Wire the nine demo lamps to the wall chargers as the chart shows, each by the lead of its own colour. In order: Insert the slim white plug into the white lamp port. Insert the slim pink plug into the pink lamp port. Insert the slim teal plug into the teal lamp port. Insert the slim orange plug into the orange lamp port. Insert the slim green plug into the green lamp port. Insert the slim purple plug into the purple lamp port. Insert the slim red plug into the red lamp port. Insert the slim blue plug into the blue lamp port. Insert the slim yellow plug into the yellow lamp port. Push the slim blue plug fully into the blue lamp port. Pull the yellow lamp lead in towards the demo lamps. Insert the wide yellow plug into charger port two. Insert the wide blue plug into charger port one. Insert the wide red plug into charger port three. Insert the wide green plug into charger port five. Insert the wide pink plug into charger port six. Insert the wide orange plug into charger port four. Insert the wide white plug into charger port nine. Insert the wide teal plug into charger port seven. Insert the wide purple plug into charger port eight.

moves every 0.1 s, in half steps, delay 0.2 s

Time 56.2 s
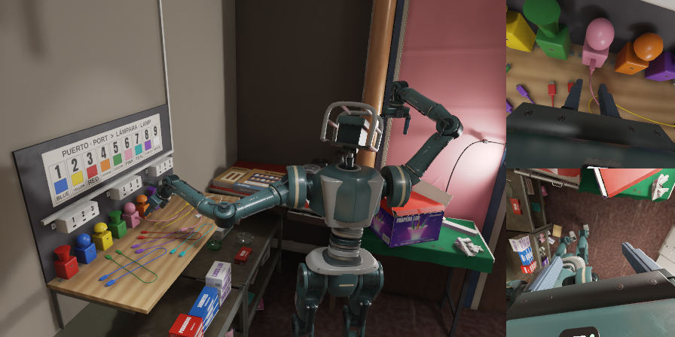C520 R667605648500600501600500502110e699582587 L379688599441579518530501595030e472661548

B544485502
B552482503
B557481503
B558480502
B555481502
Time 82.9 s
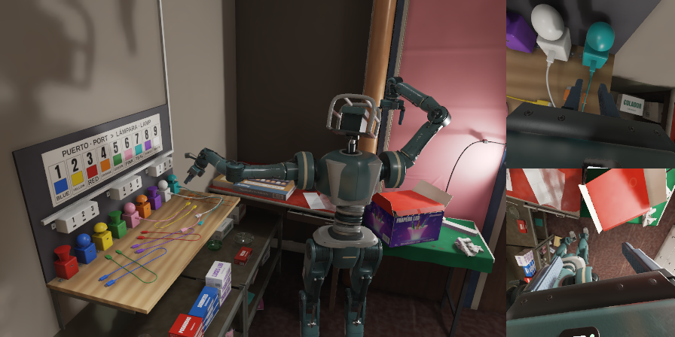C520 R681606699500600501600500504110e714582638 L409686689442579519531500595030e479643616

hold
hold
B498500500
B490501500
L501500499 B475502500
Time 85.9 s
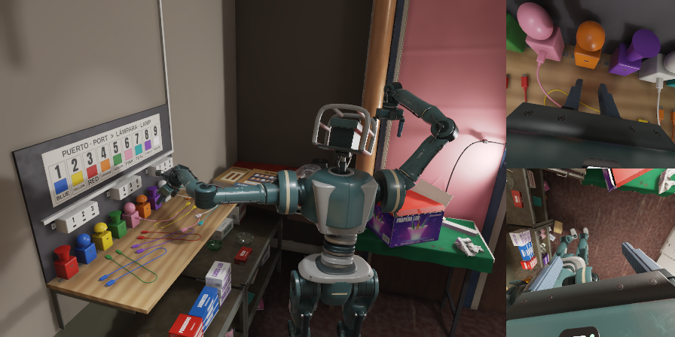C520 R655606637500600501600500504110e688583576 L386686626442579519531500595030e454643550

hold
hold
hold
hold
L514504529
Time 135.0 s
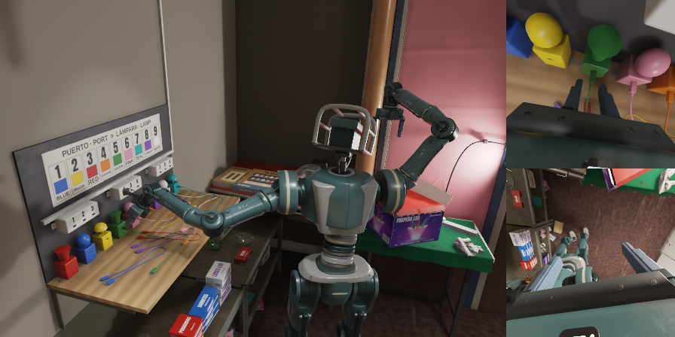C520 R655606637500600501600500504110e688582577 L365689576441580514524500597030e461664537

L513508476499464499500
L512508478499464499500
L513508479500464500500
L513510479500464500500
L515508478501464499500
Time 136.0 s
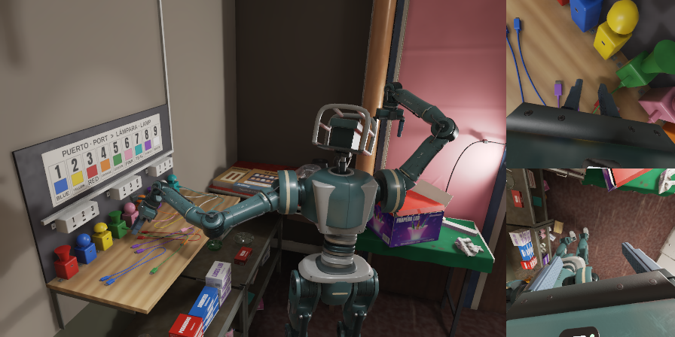C520 R655606637500600501600500504110e688582577 L373692564446581475458500591030e462664535

L510506487500476500500
L507504490500484500500
hold
hold
hold
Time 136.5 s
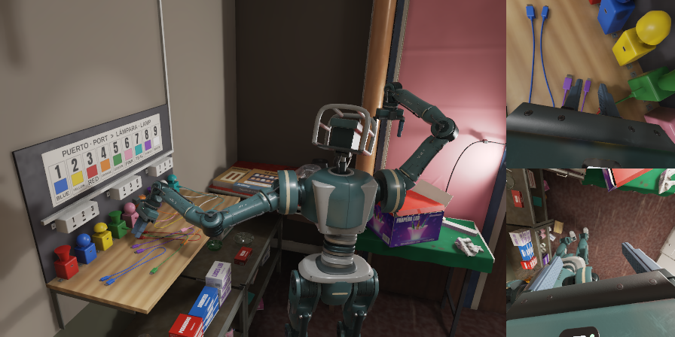C520 R655606637500600501600500504110e688583577 L376694560453581465439500579030e461665537

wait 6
L497528497499504499500
L496556496500506497500
L496558496501506499500
L496544499
L499524499
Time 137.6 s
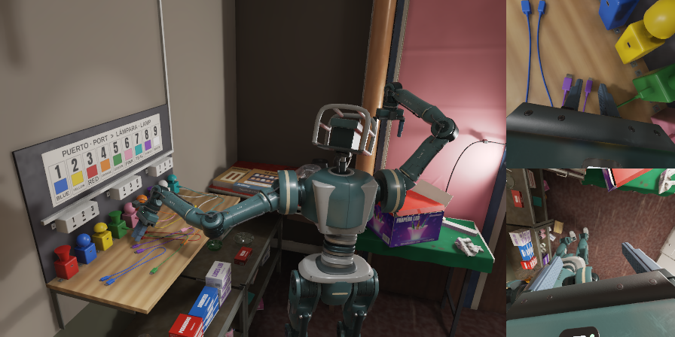C520 R655606637500600501600500504110e688583577 L376700560454582466441501581030e462666537

hold
hold
L500500500500500500470
hold
hold
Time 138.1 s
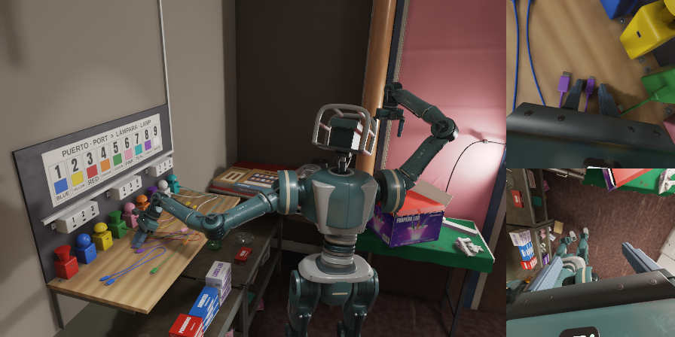C520 R655606637500600501600500504110e688583577 L375705560453582467442500582030e462667536

hold
hold
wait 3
L500472500
L500442500
L501418501
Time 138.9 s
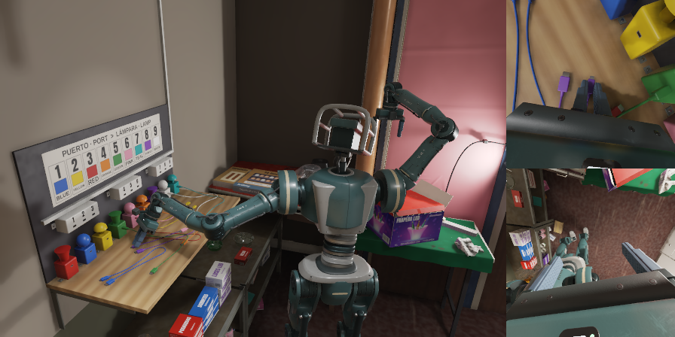C520 R655606637500600501600500504110e688583577 L375706560453582467442500582012e462667536

L501406501499500499500
L501398501497502500500e488474514
L500396500496506504500e488476514
L500392500493514513500e494480503
L501392501490520518500e500486494
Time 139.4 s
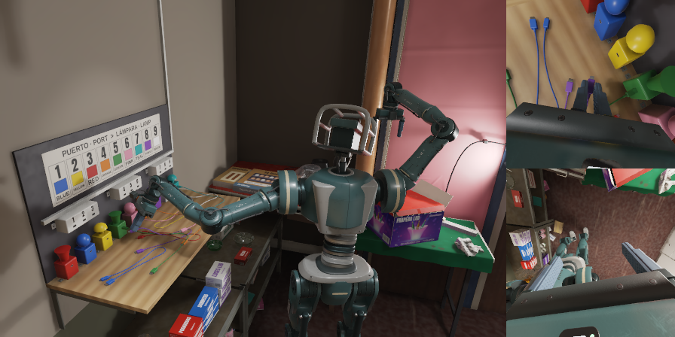C520 R655606637500600501600500504110e688583577 L375684560453582467443500582012e460661538

L501390501487522521500
L499390501488522522500
L499390501490520524500
L501390501490516524500
L501390501488510525500
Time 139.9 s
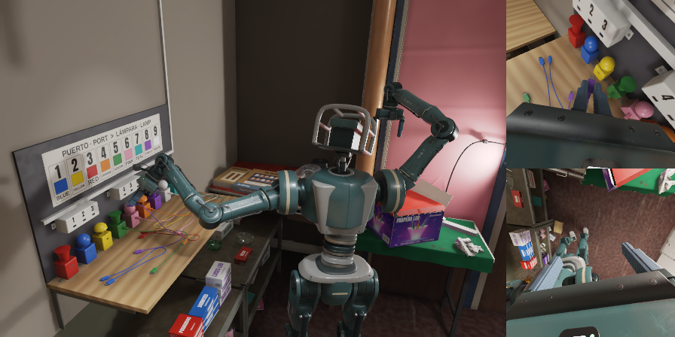C520 R655606637500600501600500504110e688583577 L375654560436570470458500591012e459656537

L503390500490504527500
L506392497491500525500
L509392492492500524500
L510390490491500525500
L510390490491500525500e487482535
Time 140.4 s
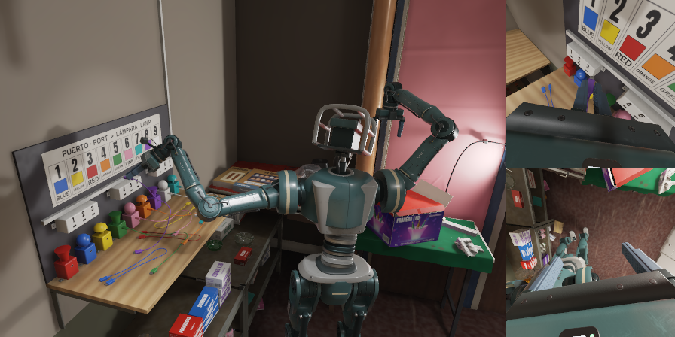C520 R655606637500600501600500504110e688583577 L376624560419551470466501594012e457650540

Re501500499 L510390490491498525500e486480544
L509390489491498525500
L506396492491500525500
L501402496492500524500e487484596
L496412496494500520500
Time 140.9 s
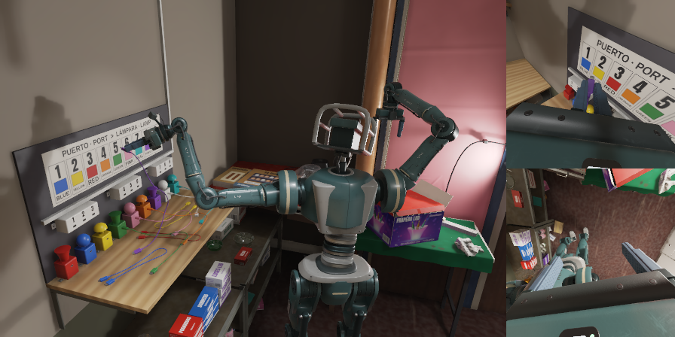C520 R655606637500600501600500504110e688582577 L379594557410529467466501594012e454644551

L494420497494498517500
L496422499494498514500e520440616
L499410493496498513500e534414593
L499398493496498510500e541394557
L500402494497498508500e541396522
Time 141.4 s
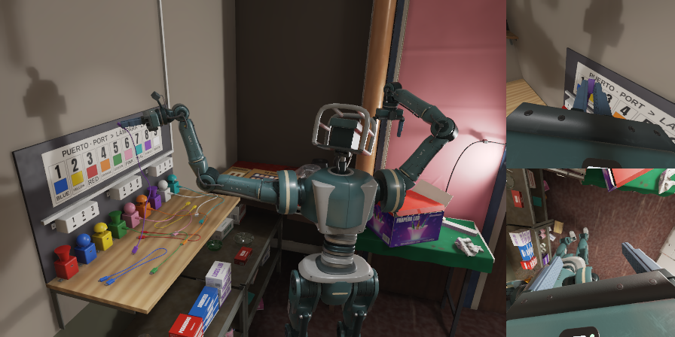C520 R655606637500600501600500504110e688582577 L378571556407513466466500594012e454635583

L502418493
L500448494
L499476496
hold
hold
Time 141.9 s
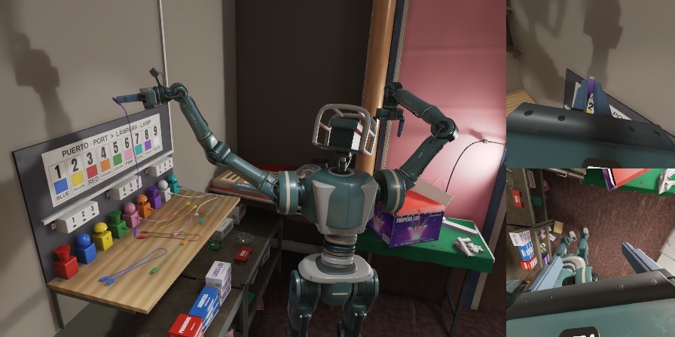C520 R655606637500600501600500504110e688583577 L378550554406508466466500594012e464611590

hold
hold
hold
hold
hold
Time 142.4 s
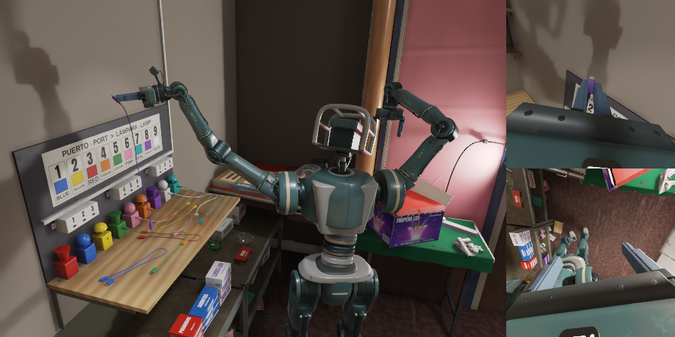C520 R655606637500600501600500504110e688583577 L378549554406507466466500594012e464610589

hold
hold
hold
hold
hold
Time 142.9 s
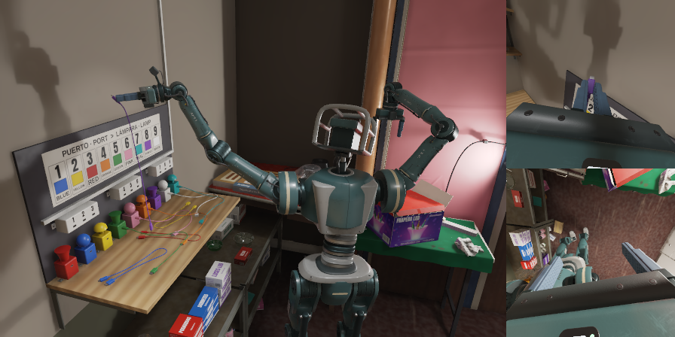C520 R655606637500600501600500504110e688583577 L378550554406507466466500594012e464610589

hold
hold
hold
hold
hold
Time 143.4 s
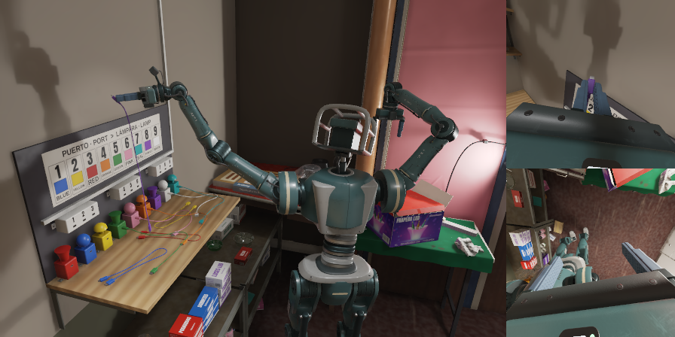C520 R655606637500600501600500504110e688583577 L378550554406507466466500594012e464610589

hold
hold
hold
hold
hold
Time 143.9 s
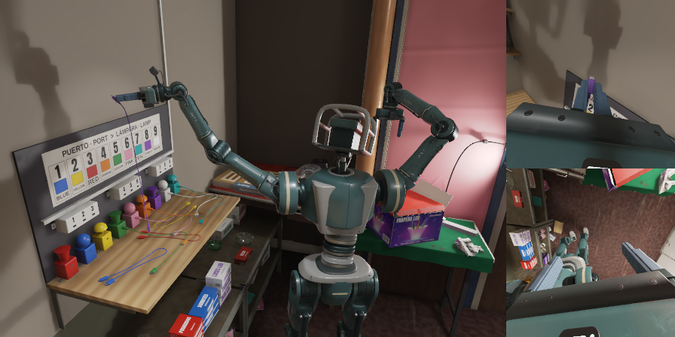C520 R655606637500600501600500504110e688583577 L378550554406507466466500594012e464610589

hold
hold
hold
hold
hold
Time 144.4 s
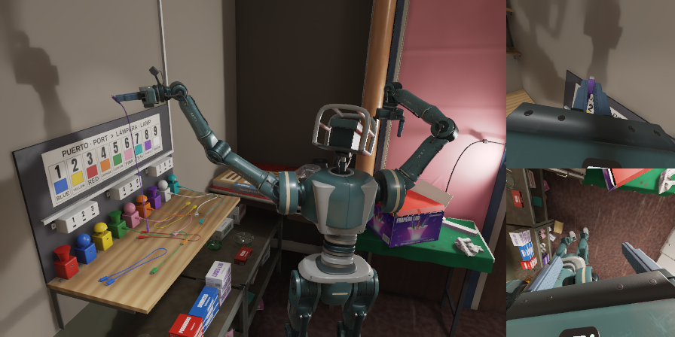C520 R655606637500600501600500504110e688583577 L378550554406507466466500594012e464610589

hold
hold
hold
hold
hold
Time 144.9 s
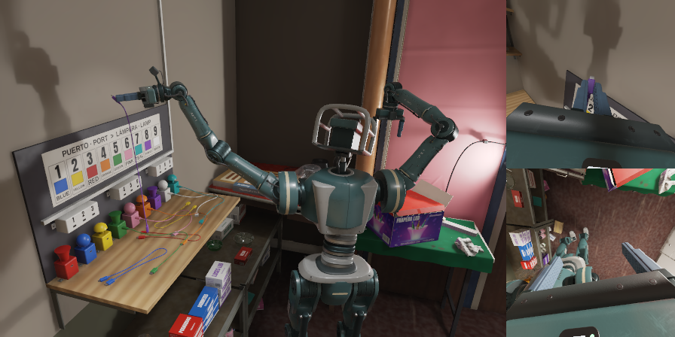C520 R655606637500600501600500504110e688583577 L378550554406507466466500594012e464610589

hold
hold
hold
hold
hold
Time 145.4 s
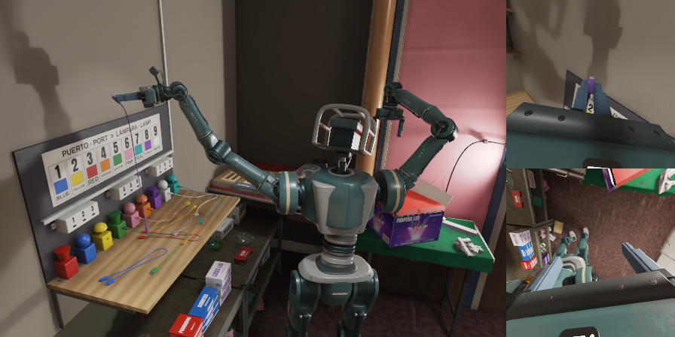C520 R655606637500600501600500504110e688583577 L378550554406507466466500594012e464610589

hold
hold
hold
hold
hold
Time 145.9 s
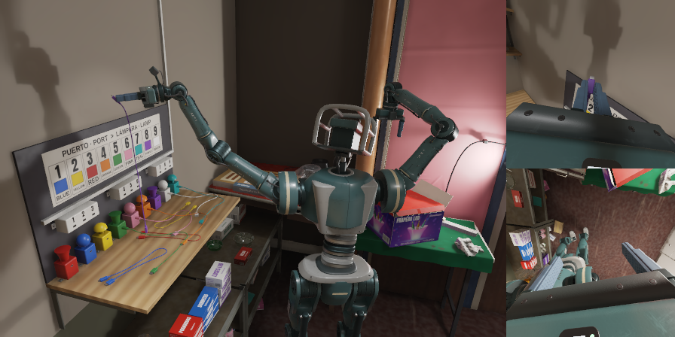C520 R655606637500600501600500504110e688583577 L378550554406507466466500594012e464610589

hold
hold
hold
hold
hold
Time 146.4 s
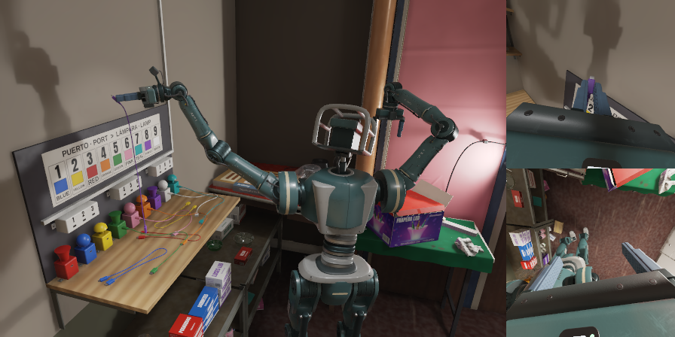C520 R655606637500600501600500504110e688583577 L378550554406507466466500594012e464610589

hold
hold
L503500503
L510500513500502500500
L521502524500506500500
L529502536500510500500
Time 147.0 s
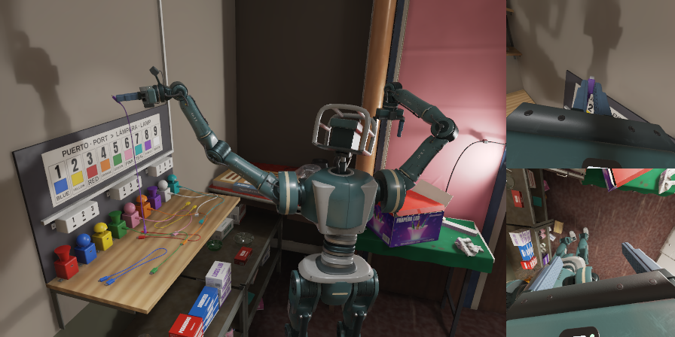C520 R655606637500600501600500504110e688583577 L378550555406507466466500594012e464610589

L532500542499510499500
L534500545499510499500
L537500545500512500500
L540502547500514500500
L543502553500514500500
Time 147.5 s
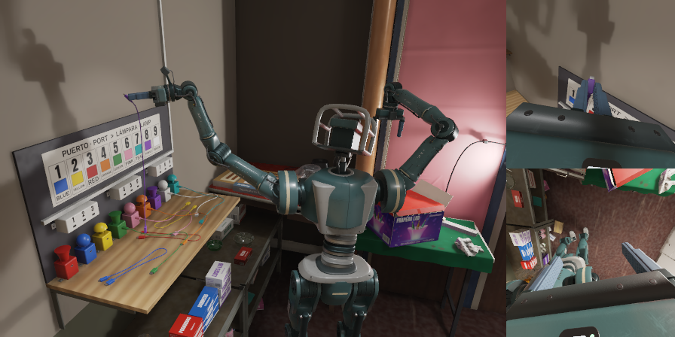C520 R655606637500600501600500504110e688583577 L386550565404507474474501597012e464614595

L551504565500516500500
L559506576501520499500
L566506583501522499500
L570506585500522500500e515512536
L570506585499522499500
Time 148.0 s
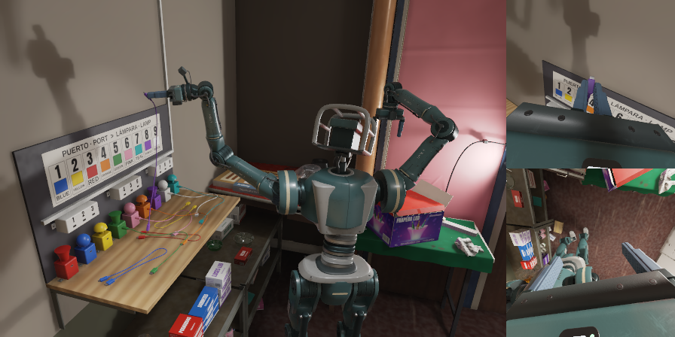C520 R655606637500600501600500504110e688583577 L400550582401507490490500599012e466619603

L569506586499522499500
L570506588500522500500
L570506585500522500500
L564506578501522499500
L555506569501518499500
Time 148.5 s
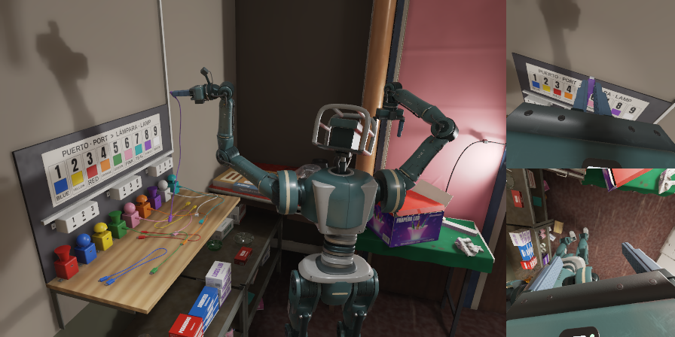C520 R655606637500600501600500504110e688583577 L419552606401506510510501599012e471622614

L547506558499516499500
L540506547499512499500
L536506543500512500500
L536506543500512500500
L533506540500510500500
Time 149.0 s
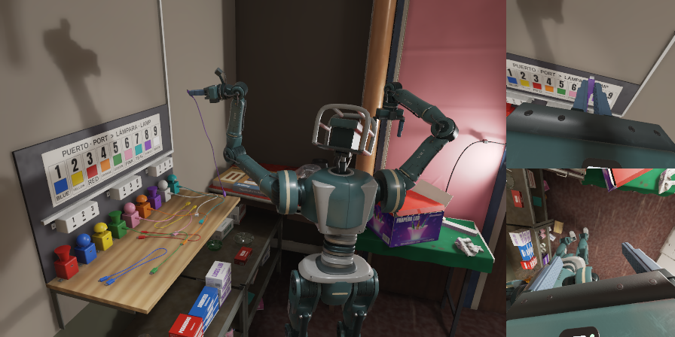C520 R655606637500600501600500504110e688583577 L433553623403507525525500597012e479623623

L529504536500508500500
L521504527500508500500
L515506519
L508520511
L503534511e510534519
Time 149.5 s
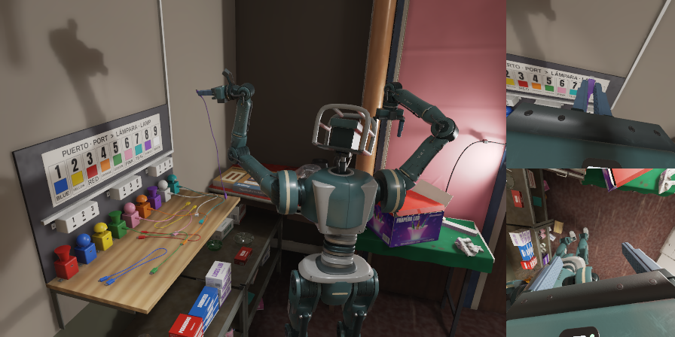C520 R655606637500600501600500504110e688583577 L440555632406507533533500594012e483624627

L500538511e518538524
L501534510e524530525
L503526506e522524520
L501520504e517518514
L500520506e514518512
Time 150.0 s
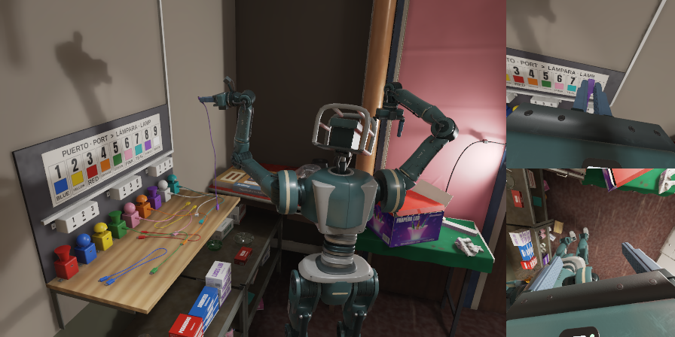C520 R655606637500600501600500504110e688582577 L441563635406506534534500594012e487632632

L500518506e513516510
L503518506e513518510
L503518506e517516512
L501520504e515516510
L500518506e514514509
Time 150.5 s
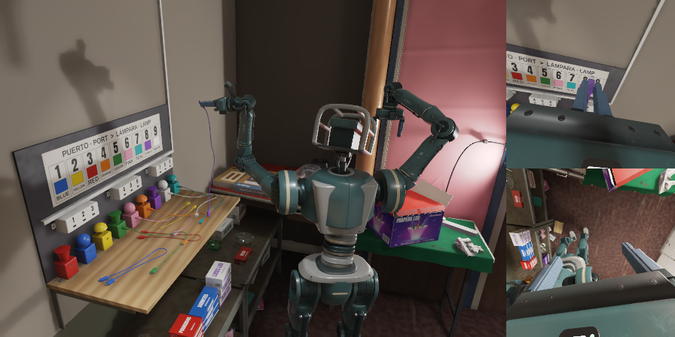C520 R655606637500600501600500504110e688582577 L442568636406506533533501594012e491637635

L500512503
hold
hold
hold
L502524523499500493500e517510509
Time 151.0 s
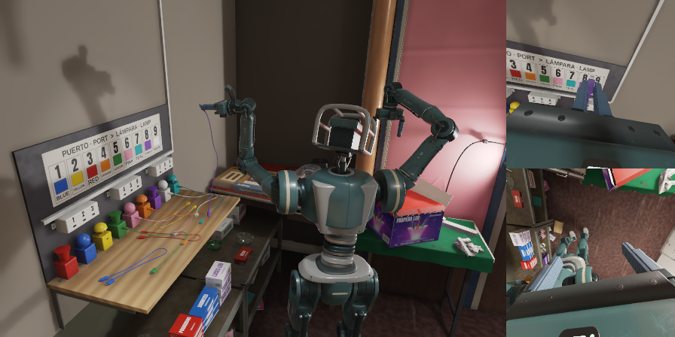C520 R655606637500600501600500504110e688582577 L442571637406506533533501594012e493640637

L506550547495500486500e539528521
L510572565492500483500e549540525
L513582574492500480500e562542524
L513586577493500479500e556544518
L513584577492500477500
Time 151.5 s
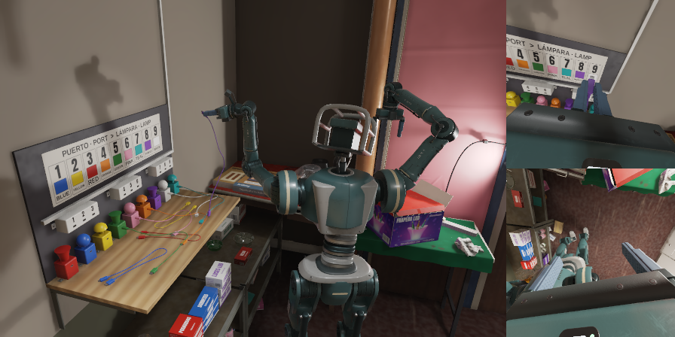C520 R655606637500600501600500504110e688583577 L443583647407517533534501594012e500646641

L511586575492500477500
L511586575492500480500
L513584574493500481500
L510586571493500481500
L498590552492500480500
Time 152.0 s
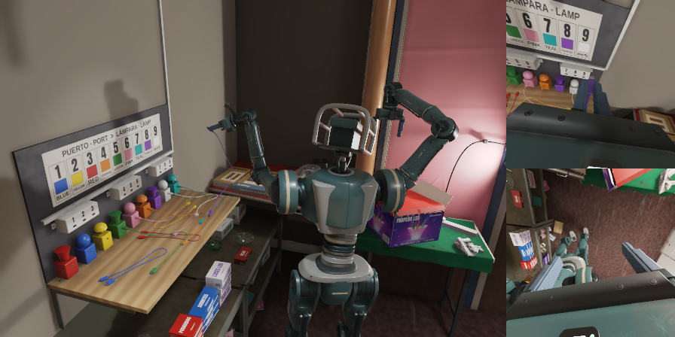C520 R655606637500600501600500504110e688582577 L446606668412537531534501594012e511657644

L481594529493500479500
L462594498493502479500
L448590472492502480500
L443586458492500480500
L441586456493500481500
